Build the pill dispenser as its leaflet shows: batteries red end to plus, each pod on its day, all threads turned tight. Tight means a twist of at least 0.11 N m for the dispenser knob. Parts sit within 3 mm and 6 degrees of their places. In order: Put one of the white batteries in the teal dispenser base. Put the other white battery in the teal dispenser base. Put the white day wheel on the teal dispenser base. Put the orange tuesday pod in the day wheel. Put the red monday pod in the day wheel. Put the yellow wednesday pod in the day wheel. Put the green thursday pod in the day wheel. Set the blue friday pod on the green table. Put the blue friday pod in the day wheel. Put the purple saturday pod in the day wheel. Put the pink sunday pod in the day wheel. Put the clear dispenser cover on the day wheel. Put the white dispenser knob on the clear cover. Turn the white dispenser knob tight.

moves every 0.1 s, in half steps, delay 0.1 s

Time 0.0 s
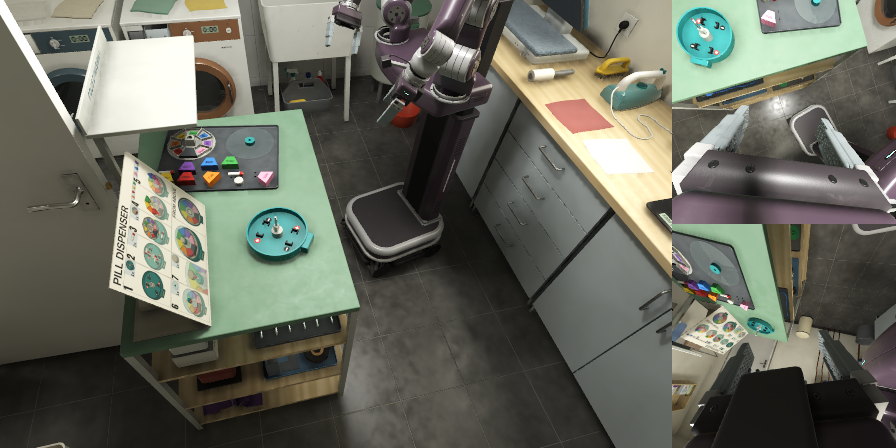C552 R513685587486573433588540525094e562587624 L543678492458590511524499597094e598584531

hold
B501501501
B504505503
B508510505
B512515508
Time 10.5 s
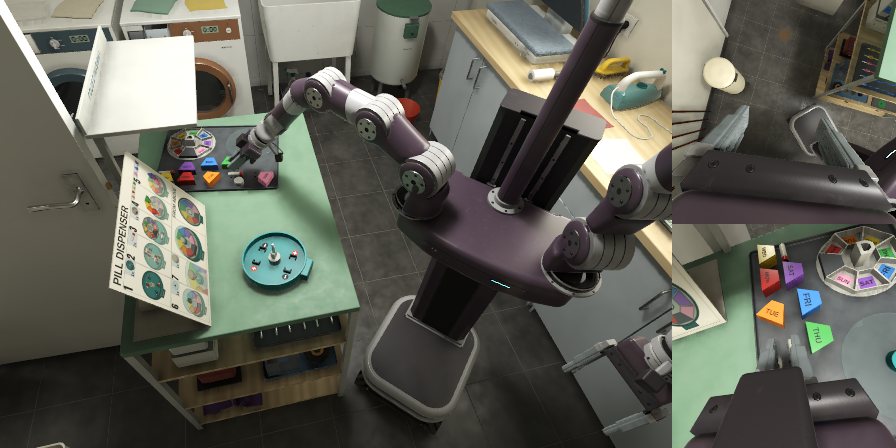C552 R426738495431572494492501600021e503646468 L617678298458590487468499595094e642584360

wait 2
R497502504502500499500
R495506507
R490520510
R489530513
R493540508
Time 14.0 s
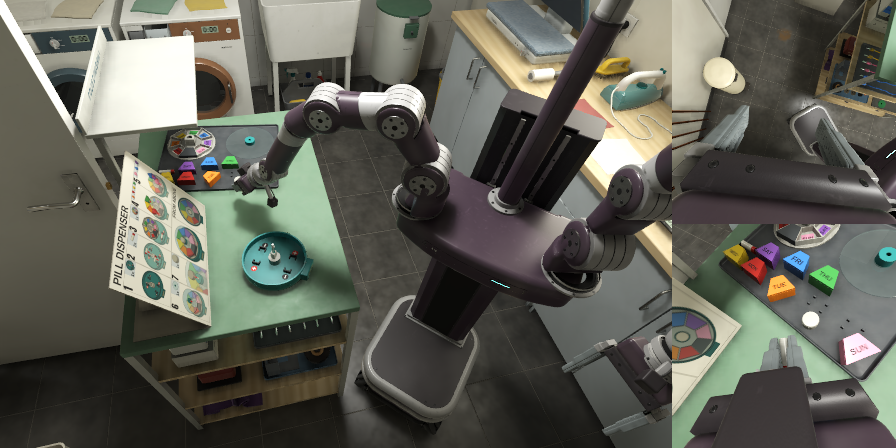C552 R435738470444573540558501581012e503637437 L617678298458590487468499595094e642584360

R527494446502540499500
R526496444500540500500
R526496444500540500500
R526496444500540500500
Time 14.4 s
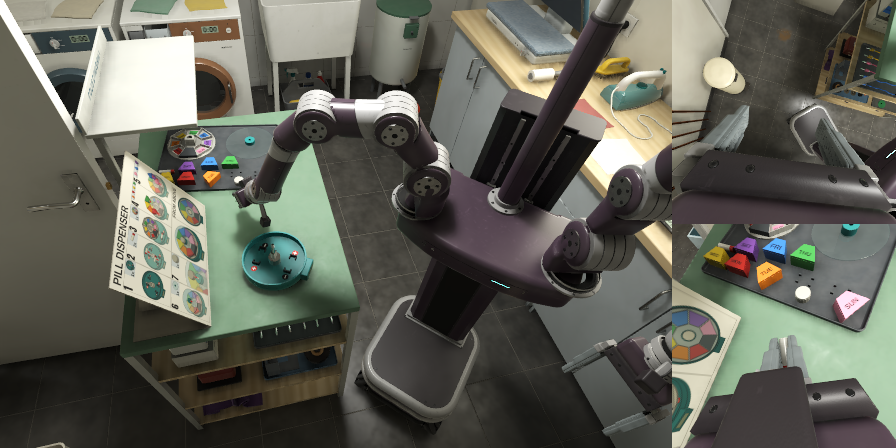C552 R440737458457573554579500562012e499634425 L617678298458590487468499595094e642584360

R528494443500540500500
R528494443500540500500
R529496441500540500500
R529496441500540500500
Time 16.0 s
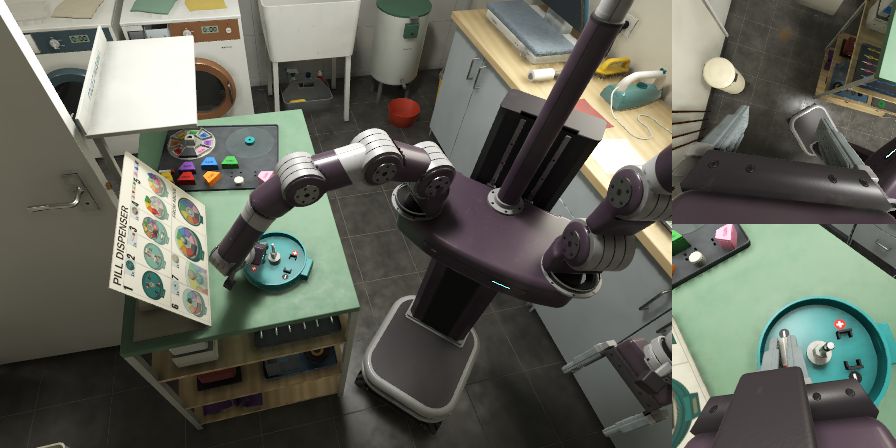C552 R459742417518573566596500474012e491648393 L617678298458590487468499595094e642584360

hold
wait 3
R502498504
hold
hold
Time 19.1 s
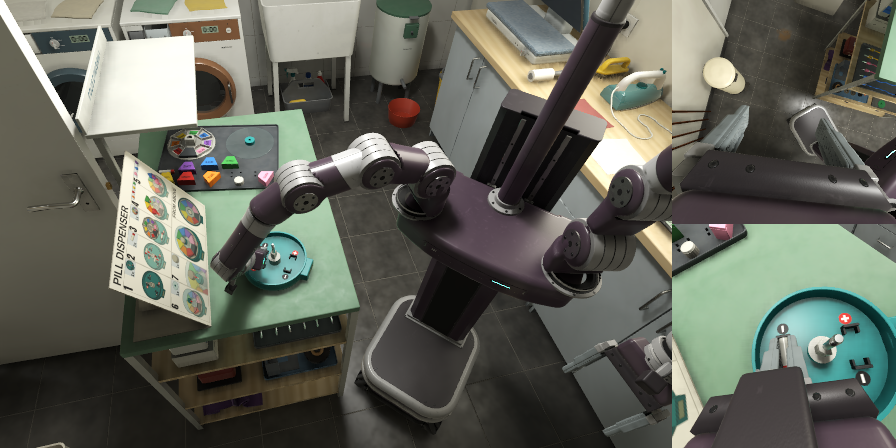C552 R458748417518573566597500474012e491653393 L617678298458590487468499595094e642584360

R503502501500500500514
hold
hold
R504500503
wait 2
R504488503
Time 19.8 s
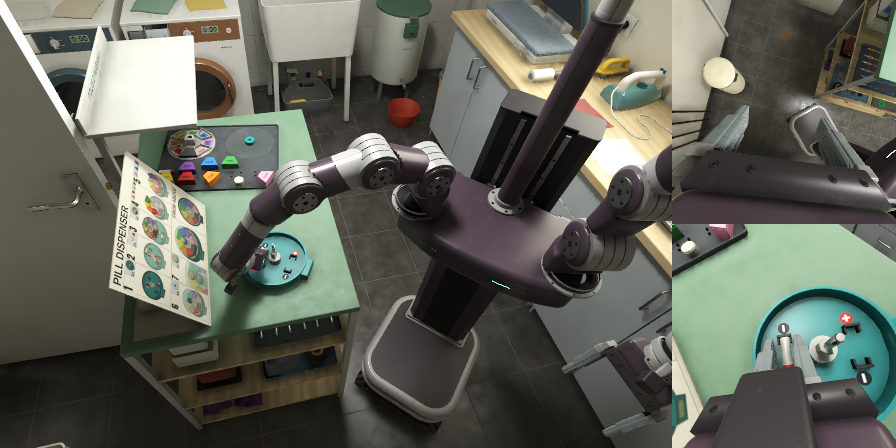C552 R458748417518573566597500474026e491653393 L617678298458590487468499595094e642584360

R504472503
R501452502500498500500
R499442503500494500500
R490452508500484500500
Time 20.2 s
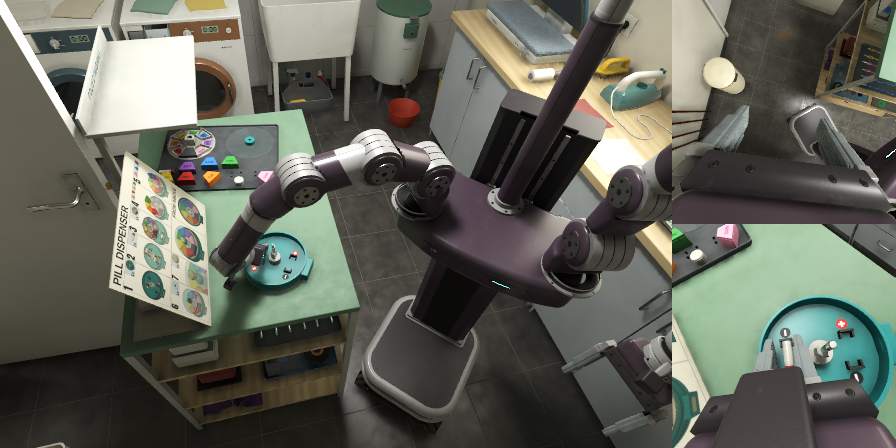C552 R458741417517573567597500475026e491648393 L617678298458590487468499595094e642584360

R480470513501472497500
R473482517502464499500
R471488518500462500500
R471490518500462500500
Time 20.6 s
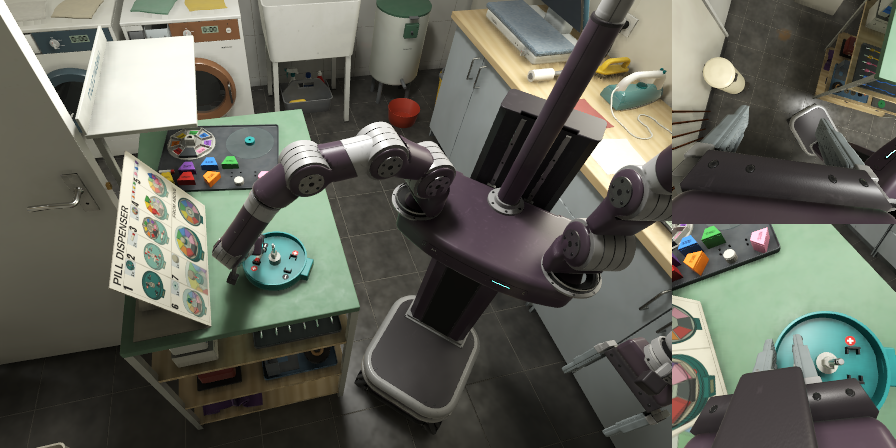C552 R453735420503572569600499496026e494641394 L617678298458590487468499595094e642584360

R471492518501462502500
R473494517501462502500
R473496517500462500500
R473494517500462500500
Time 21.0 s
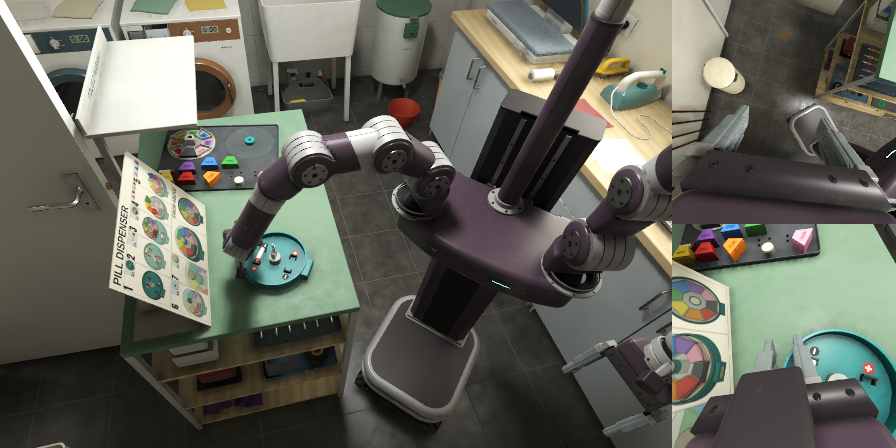C552 R447734423484572567597499524026e495637396 L617678298458590487468499595094e642584360

R473494517501462502500
R473496517501462502500
R473498517500462500500
R473498517500462500500
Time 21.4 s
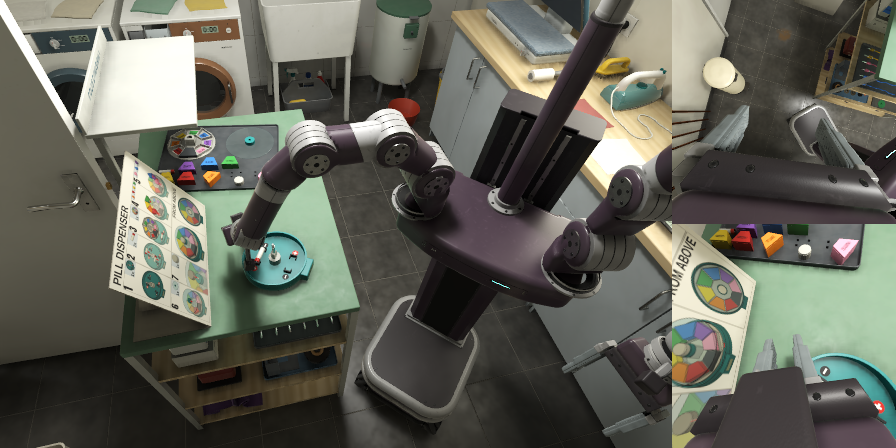C552 R440734427464572559585499552026e497633401 L617678298458590487468499595094e642584360

R473496517501462502495
R473496517501462502500
R473496517498462501500
R473498517498462501500
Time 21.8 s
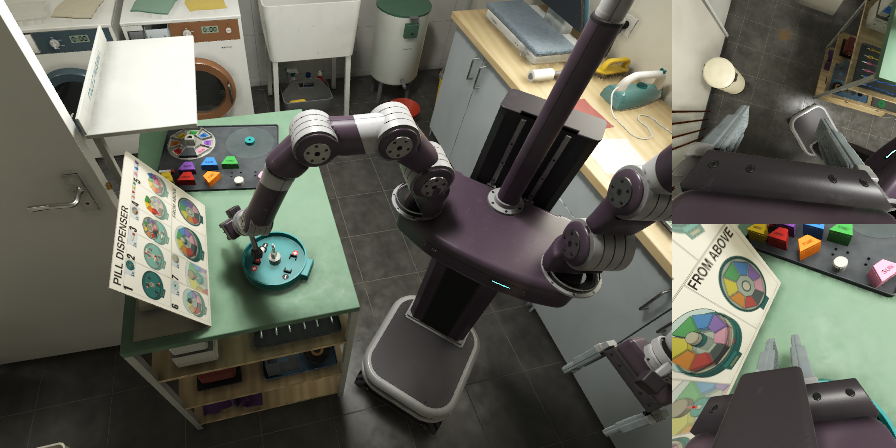C552 R435734430451572549570499571021e498632406 L617678298458590487468499595094e642584360

R475498516500462500500
R474498515501462502500
R472496515499462503500
R473496517498462501500
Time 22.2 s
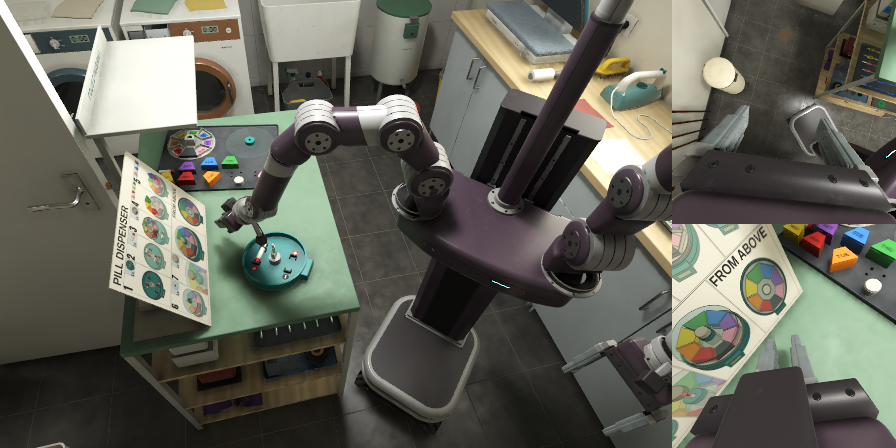C552 R429734434439572534548499588021e499632414 L617678298458590487468499595094e642584360

R473496517498462501500
R472496515499462503500
R474496515499460503500
R474496515500460500500
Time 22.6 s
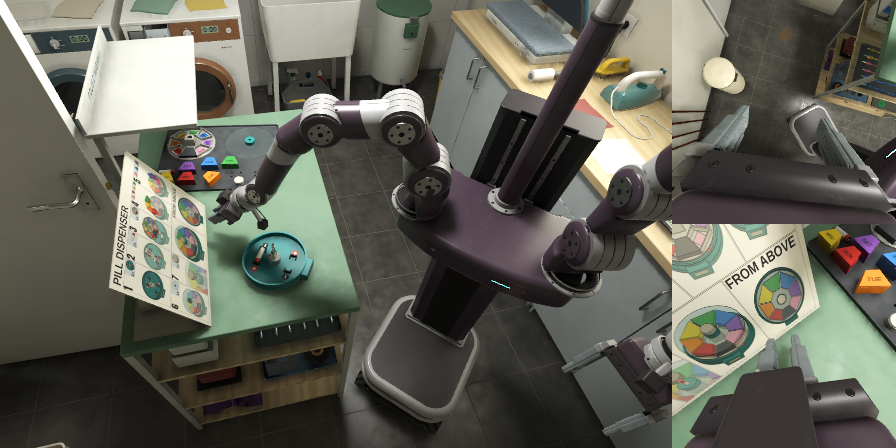C552 R423734437432571516522500598021e501635423 L617678298458590487468499595094e642584360

R475496516500462500500
R476498515500468500500
R481498511498472501500
R486496508498476501500
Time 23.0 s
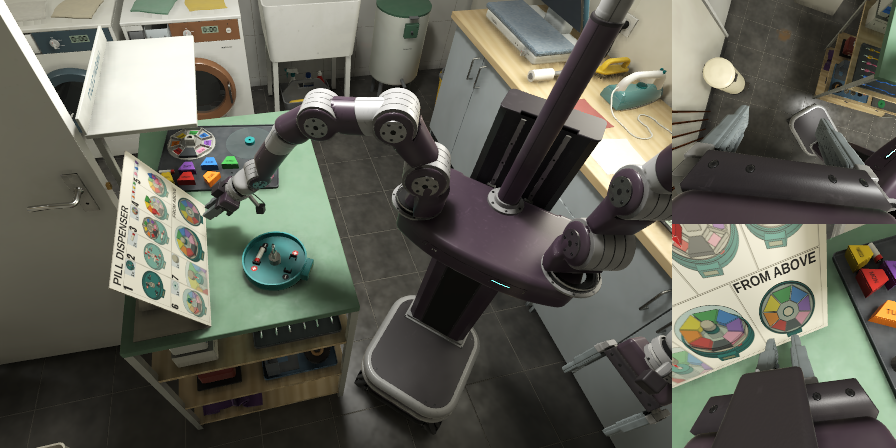C552 R417734440430572498497499600021e500637431 L617678298458590487469499595094e642584360

R491496505498482501500
R496498502501490502500
hold
hold
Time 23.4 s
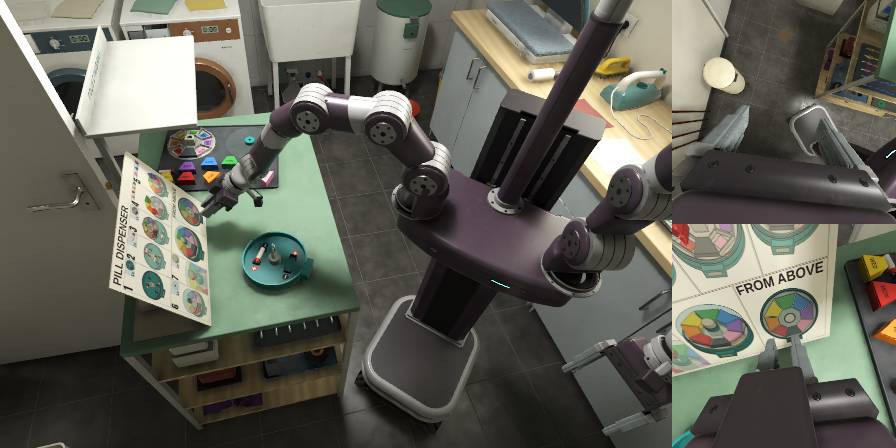C552 R415734441431571491486499599021e497637436 L617678298458590487468499595094e642584360

hold
B499499500
B495492500
B488481500
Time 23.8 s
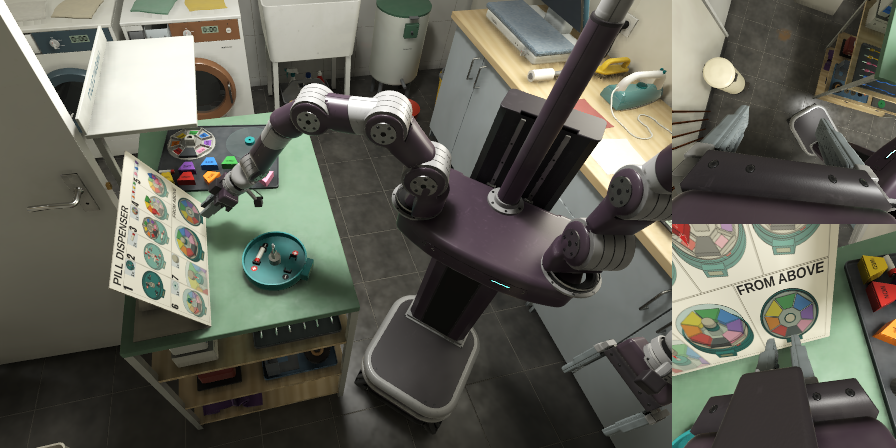C552 R415734442430571491486499599021e497637436 L617678298458590487468499595094e642584360

B483472500
R497502511497500499500 B483473500
R498502508 B489483499
hold
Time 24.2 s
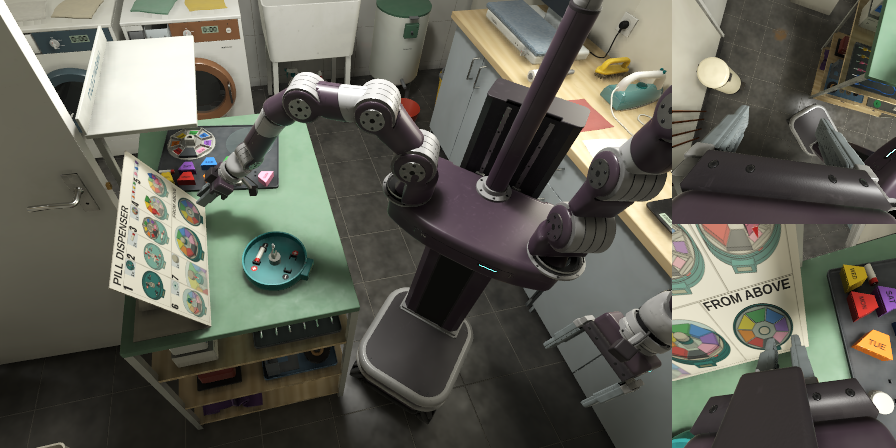C552 R409734454431571490486500599021e492637446 L611678310458590486468500595094e637584370

B500499500
B500499501
B499498500
B498497500
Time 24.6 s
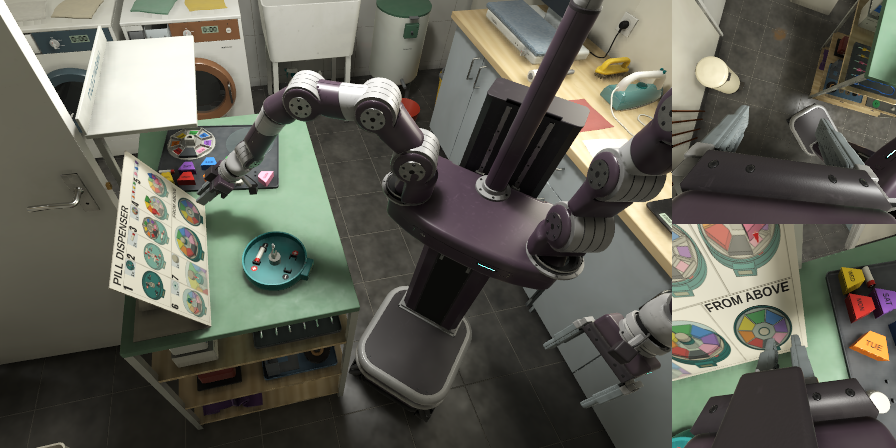C552 R410733453430571491486499599021e491637448 L612679309458590487468499595094e636584372

B497496500
B496495500
B496494500
B496494500
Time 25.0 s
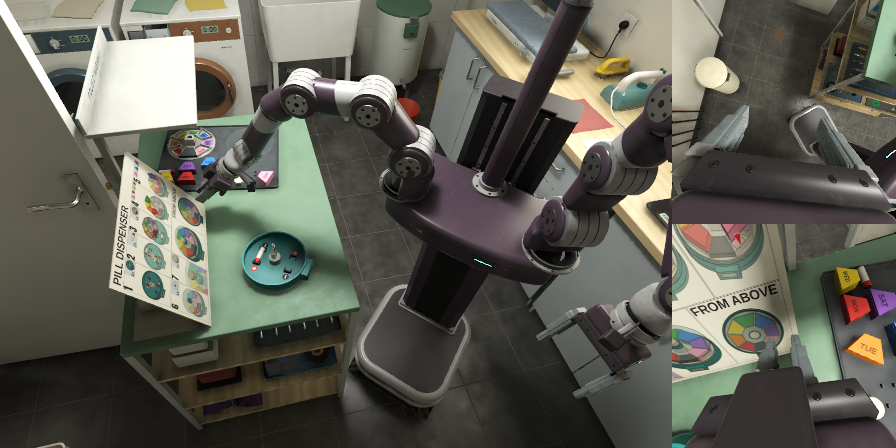C552 R409734456430571490486500599021e490637450 L610678312458590487469499595094e635584374

B496494500
B496493500
B495492500
B495491500
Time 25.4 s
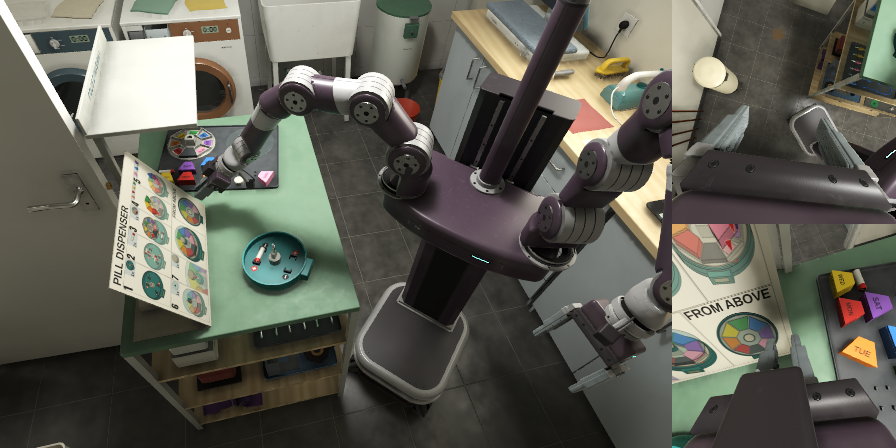C552 R407734459430571490486500599021e489637453 L609678315458590487469499595094e634584376

B495491499
B494491499
B494491500
B494491500
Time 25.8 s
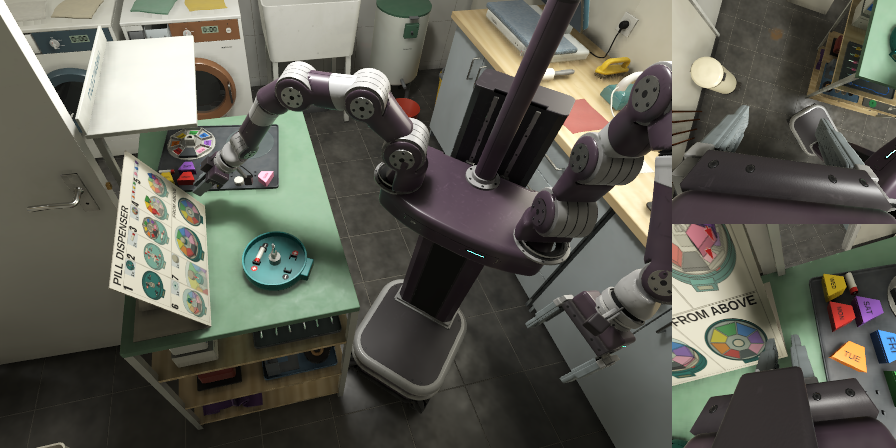C552 R405734463430571491486500599021e487637457 L606678319458590487469499595094e632584380

B494491500
B494490500
B494490500
B494491500
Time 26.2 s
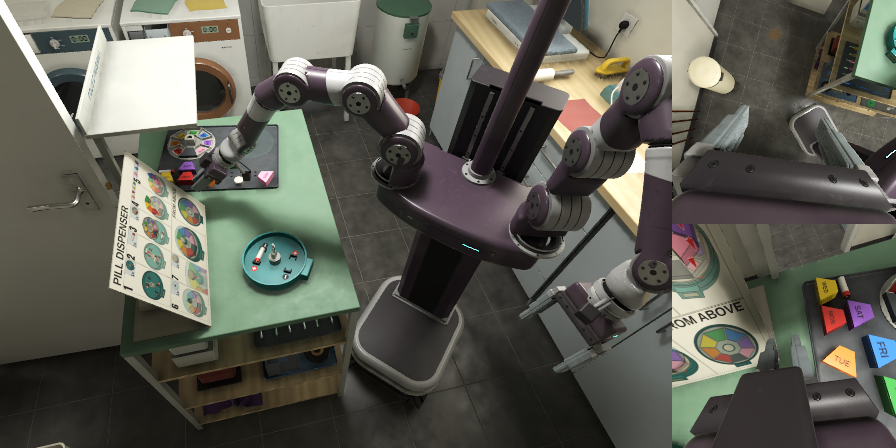C552 R403734467430571490486500599021e485637461 L605678323458590487469499595094e630584385

B494491500
B495491500
B495491500
B495492500
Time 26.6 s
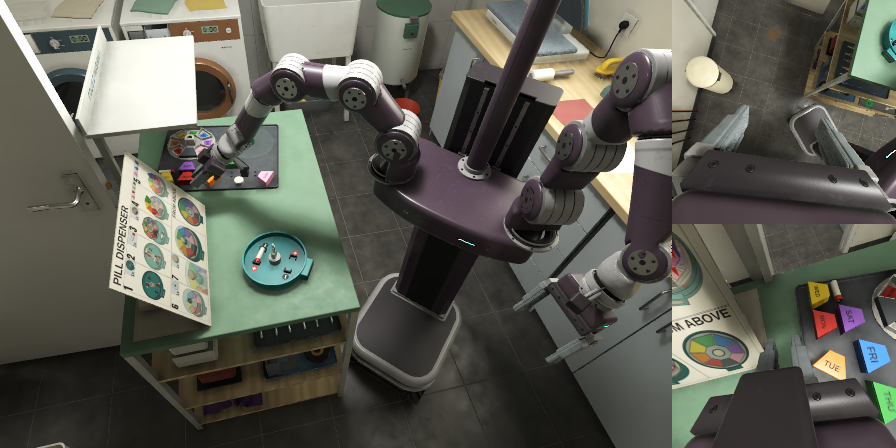C552 R401734471430571490486500599021e483637465 L603678327458590487469499595094e628584389

B495493500
B495493500
B496493500
B497494500
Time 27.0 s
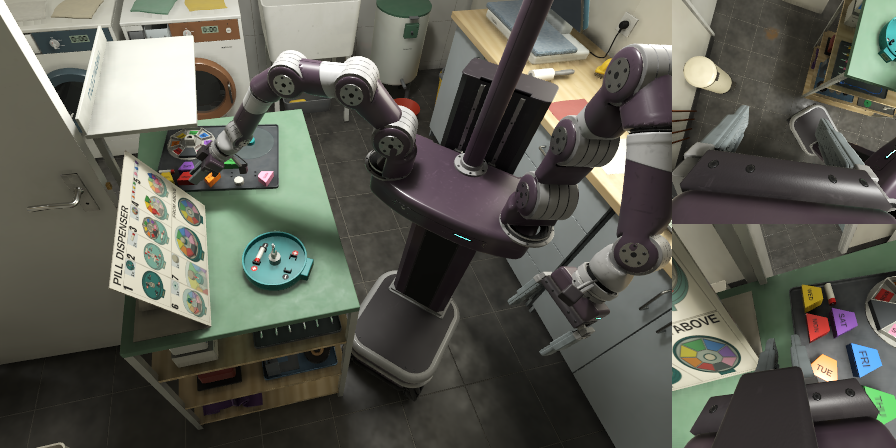C552 R400734475430571490486500599021e481637469 L601678331458590487469499595094e626584392

B497495500
B497496500
B497496500
hold
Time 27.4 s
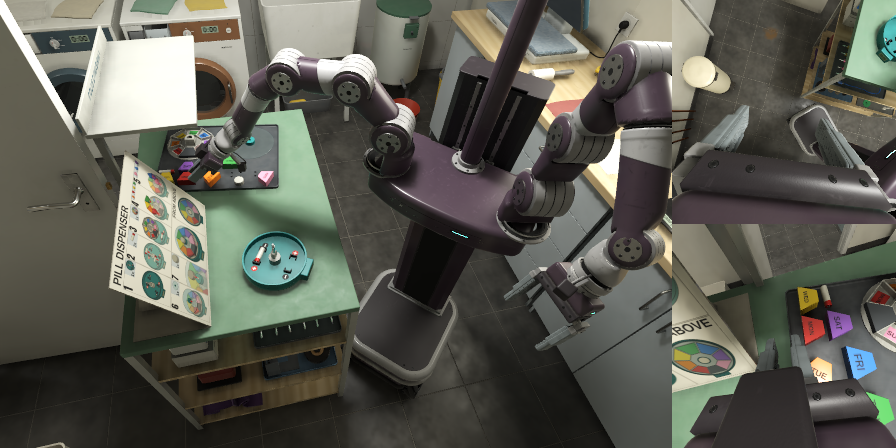C552 R399734477430571490486500599021e480637471 L600678333458590487469499595094e625584395

B499498500
hold
hold
hold
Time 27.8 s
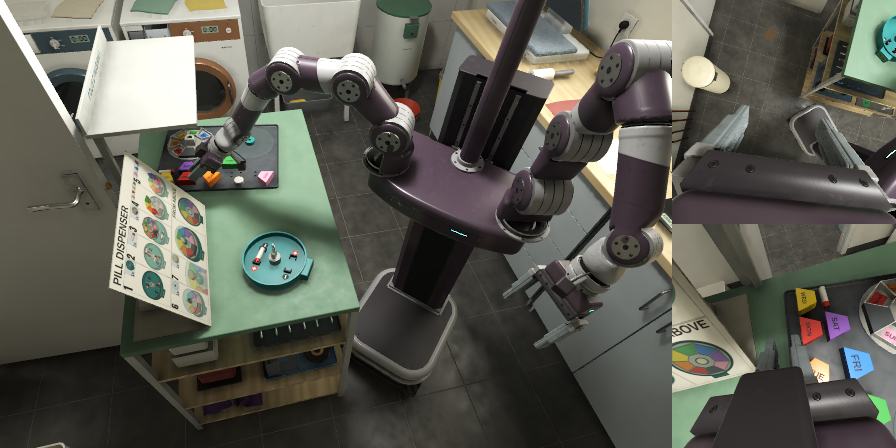C552 R398734477430571490486500599021e479637472 L599678334458590487469499595094e625584395

hold
hold
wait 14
B499499500
B491493500
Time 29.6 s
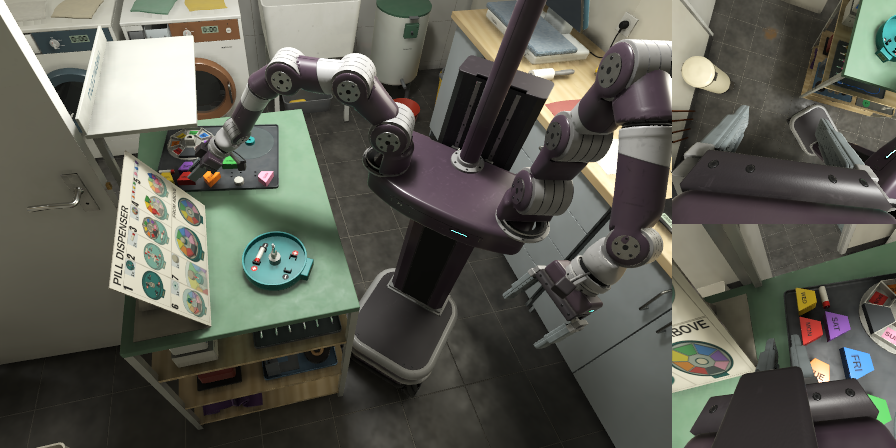C552 R398734477430571490486500599021e479637472 L599678333458590487469499595094e625584395

B479484500
B468475499
B464471499
B466473499
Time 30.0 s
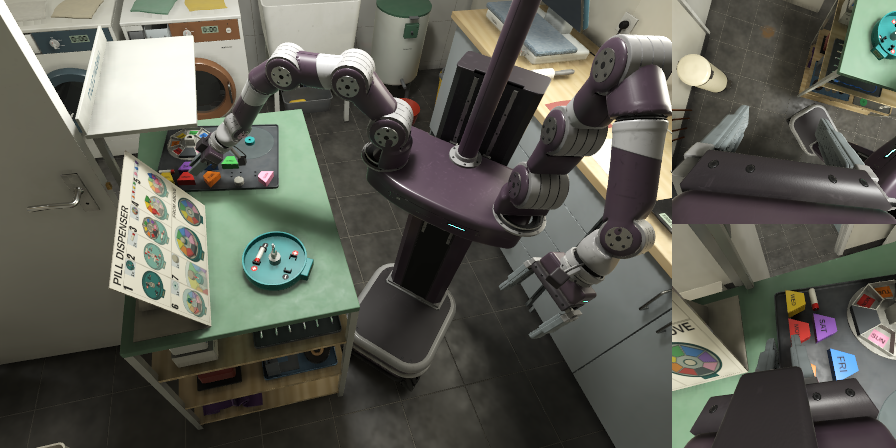C552 R398733486430571491486499599021e479637482 L599679341458590488469499595094e624584405

B476481499
hold
hold
hold
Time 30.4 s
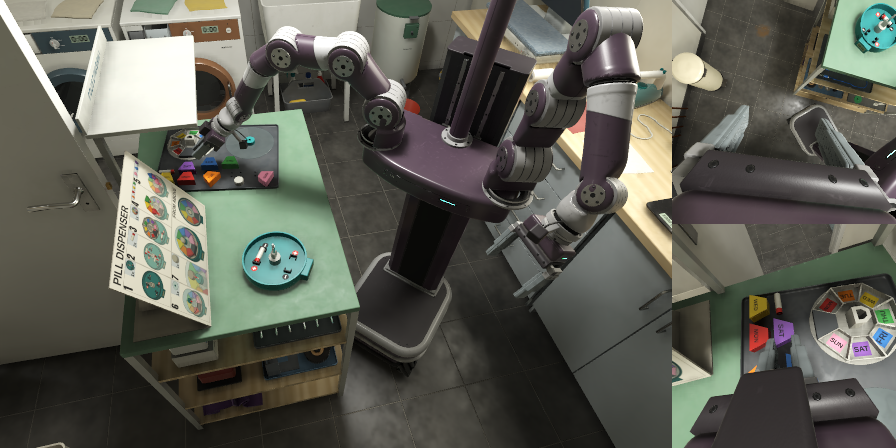C552 R396734503430571490487501599021e477637495 L596677358458590486469500595094e622584417

hold
hold
hold
hold
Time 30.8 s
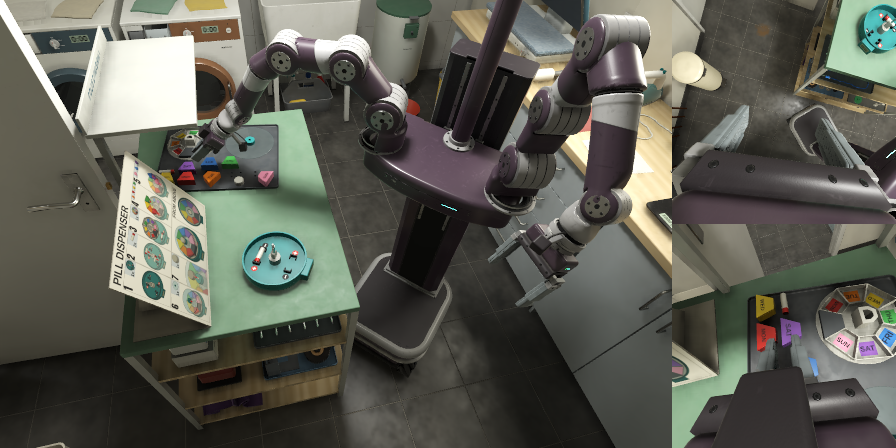C552 R396734500430571491487500599021e477637494 L597678355458590487469499595094e622584417

hold
hold
hold
R500498500
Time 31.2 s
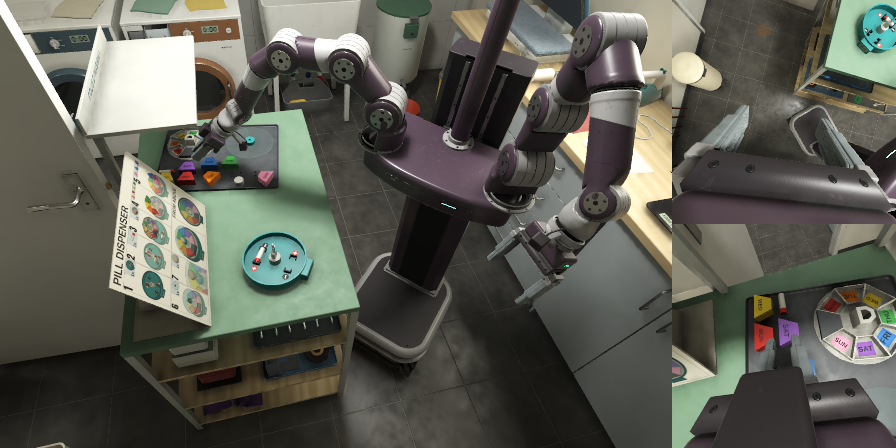C552 R396734500430571491487500599021e477637494 L597678355458590487469499595094e622584417

R493500499
R483502498
R463504495
R447506491
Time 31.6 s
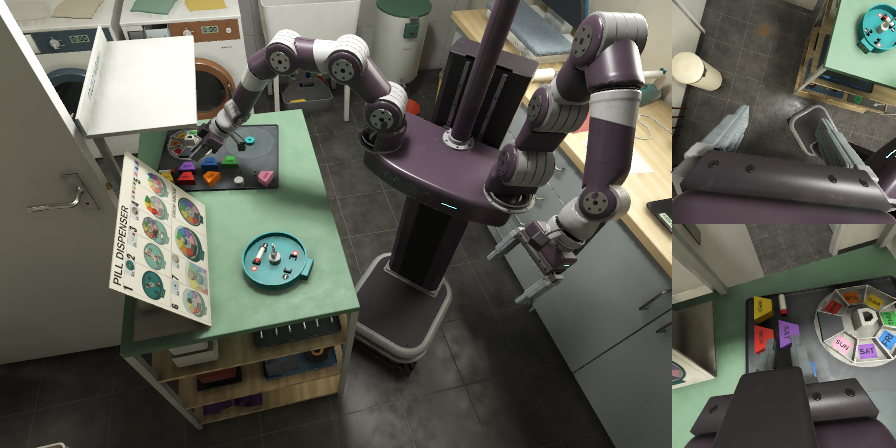C552 R394734500430571491487500599021e476638494 L597678356458590487469499595094e622584417

R440514490
R443518493499500503500
R463518495
R483514498
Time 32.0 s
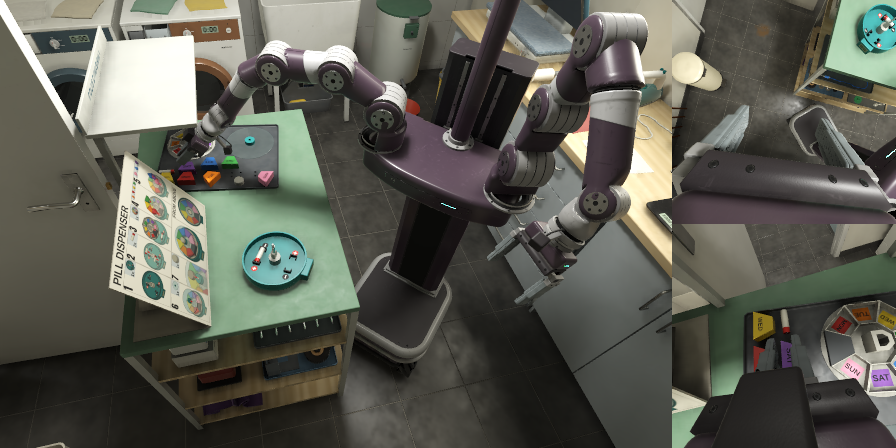C552 R382738498430571490486500599021e469646493 L596678356458590487469499595094e622584417

R496506500
hold
hold
hold
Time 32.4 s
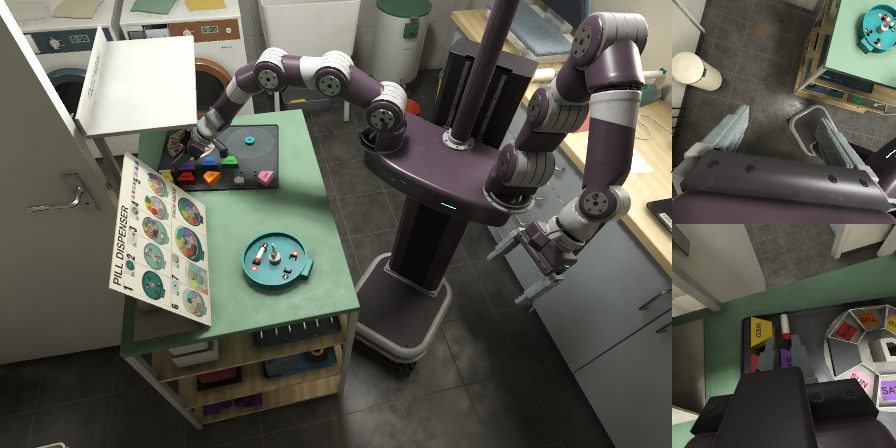C552 R380740498430571490486500599021e468649493 L597678355458590487469499595094e622584417

hold
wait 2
R497498499
R487498498
R474502498
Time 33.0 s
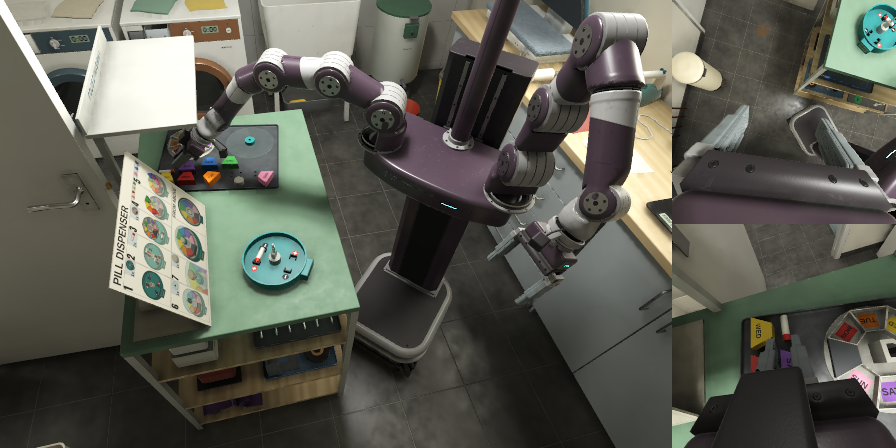C552 R378740498430571490486500599021e467650493 L597678356458590487469499595094e622584417

R462506498
R458512498
R461518499
R475526500
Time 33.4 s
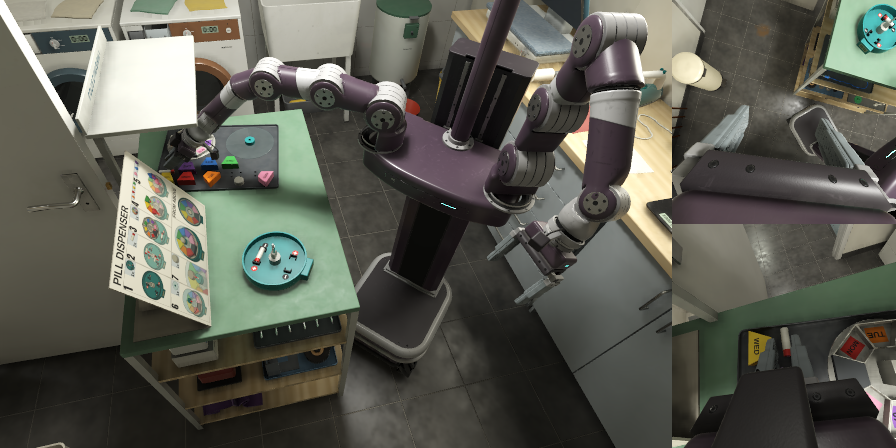C552 R371743498430571490486500599021e464656493 L596678356458590487469499595094e622584417

R488532500
R496526500
R500518500
hold
